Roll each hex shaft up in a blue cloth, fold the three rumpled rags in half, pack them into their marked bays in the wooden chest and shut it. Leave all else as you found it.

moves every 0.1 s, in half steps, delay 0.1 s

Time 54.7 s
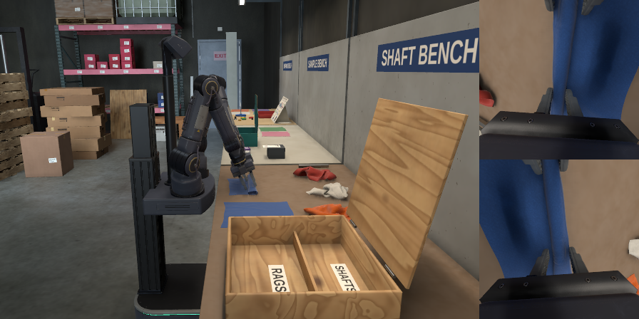C514 R513641687538592500592462500039e463518662 L513641723539592500408539500025e468519755

hold
hold
L498498499
hold
R498500499500500504500 L500498500500500504500
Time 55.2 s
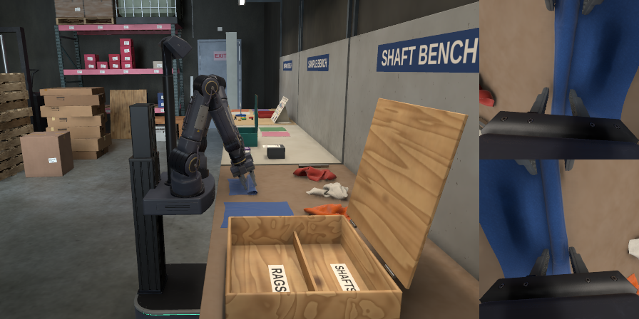C514 R513641687538592500592462500039e463518662 L513641723539592501408539500040e468519755

R498500499500500518500 L499500502500500518500
R501498498499502529500 L500500500501500530500
R500498500501500534500 L498500499501500534500
R496500500500500536500 L496498498500500536500
R496500500500500536500 L496498500498500535500
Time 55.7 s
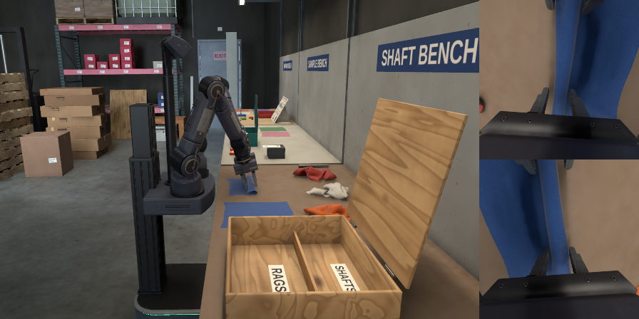C514 R513641687518598500598482499039e473521650 L513641723519598501402519500040e475522763

R497498501501500534500 L496500500498500535500
R497498501501500534500 L497500501500500536500
R497500501501500534500 L498500499501500534500
R496500500501500534500 L496500498501500534500
R496500500502500535500 L495500497500500536500
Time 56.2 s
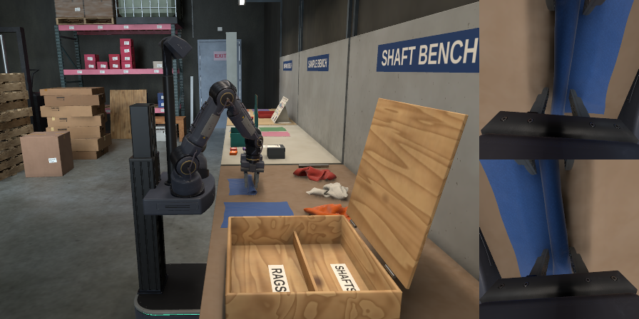C514 R512641687487599500599513499039e484528646 L512641723488599501401488500040e485529767

R498502499501500534500 L496500500498500535500
R498502499501500530500 L497500501500500527500
L499500502500500513500
hold
R496498500 L498500499500500500500
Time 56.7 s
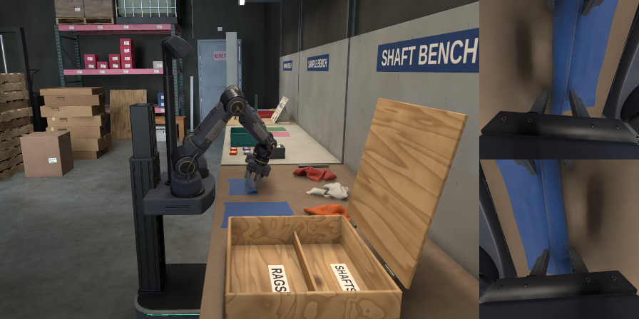C514 R512641687465594501594535500040e492533645 L512641723466594500406466500040e492534767

L498500499
R500500500500500500460 L498500499500500500460
hold
hold
R497498501
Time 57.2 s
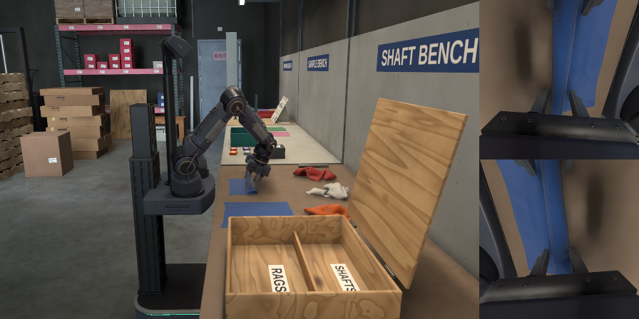C514 R512641687465594501594535500039e492533645 L512641723466594500406466500038e492535767

hold
hold
hold
hold
R496498500500500487500 L497498501501500485500
R494498499498500472500 L496496500501500471500
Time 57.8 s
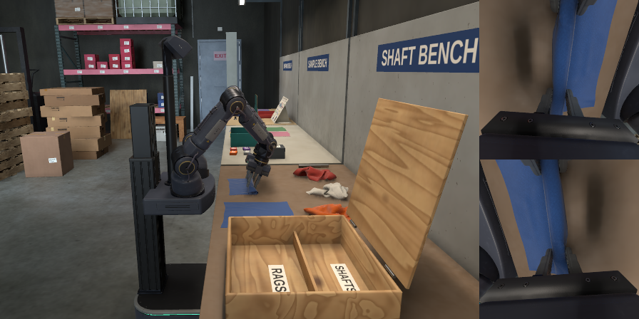C514 R512641687468595500595532499025e490532645 L512641723468595500405468500026e491534767

R494496499500498464500 L493496501500500464500
R494496499499498466500 L495496502499498466500
R496496498499500468500 L497496501501498467500
R494496499499500466500 L497496501502500465500
R494498499499500466500 L496496500502500465500
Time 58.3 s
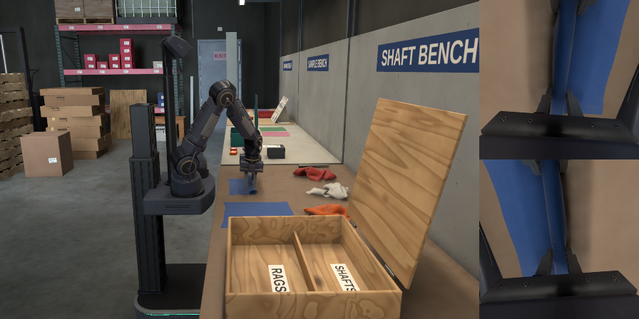C514 R511641687499600500600501500025e478524646 L511641723500600500400500500026e479525766

R494498499498500465500 L495496502500500464500
R495498497499500466500 L495496502499498466500
R495496497499500466500 L495498502499498466500
R495498497499500468500 L495498502502500465500
R494498499499500468500 L495498502501500467500
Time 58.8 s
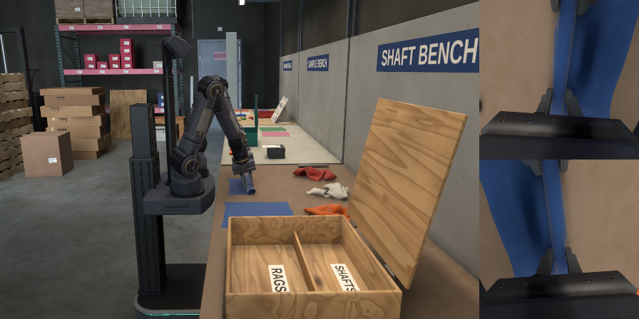C514 R510641687530595500595470500025e466518655 L510641723531595500405531500026e468519758

R494498499499500479500 L495498502501498480500
hold
L500498500
hold
R496498498498500499515 L497496501501500498514
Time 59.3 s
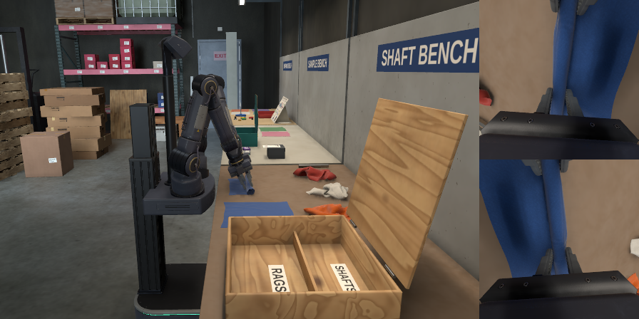C514 R510641687538592500592462500025e462517661 L510641723539592501408539500026e466518753

hold
hold
hold
hold
hold
